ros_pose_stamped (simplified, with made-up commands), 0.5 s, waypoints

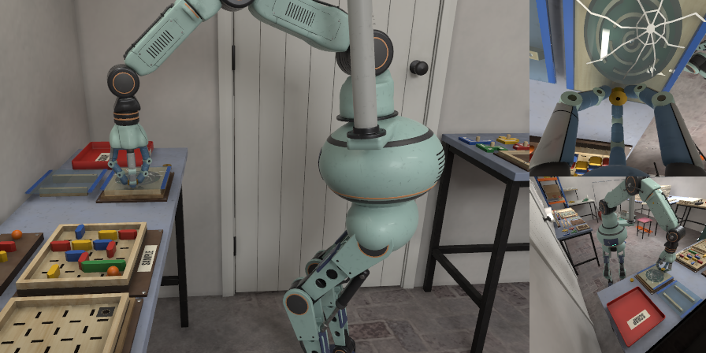R 444 397 51, 0 -1 -100, -96 -27 0, 22, tips 0 -19 147, 17 9 147, -16 8 146. Base. Camera -327 1221 457, 41 -85 -34, -90 -44 2
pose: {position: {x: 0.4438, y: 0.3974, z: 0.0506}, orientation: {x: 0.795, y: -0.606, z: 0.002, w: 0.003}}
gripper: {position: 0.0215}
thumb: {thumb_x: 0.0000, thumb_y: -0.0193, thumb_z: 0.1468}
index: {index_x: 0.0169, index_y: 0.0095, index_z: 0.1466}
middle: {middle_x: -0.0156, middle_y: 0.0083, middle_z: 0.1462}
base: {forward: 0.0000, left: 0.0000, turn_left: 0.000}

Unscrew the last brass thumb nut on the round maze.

pose: {position: {x: 0.4429, y: 0.3972, z: 0.0515}, orientation: {x: 0.879, y: -0.478, z: 0.003, w: 0.003}}
gripper: {position: 0.0315}
thumb: {thumb_x: 0.0000, thumb_y: -0.0242, thumb_z: 0.1470}
index: {index_x: 0.0211, index_y: 0.0120, index_z: 0.1468}
middle: {middle_x: -0.0205, middle_y: 0.0111, middle_z: 0.1465}
base: {forward: 0.0000, left: 0.0001, turn_left: 0.000}
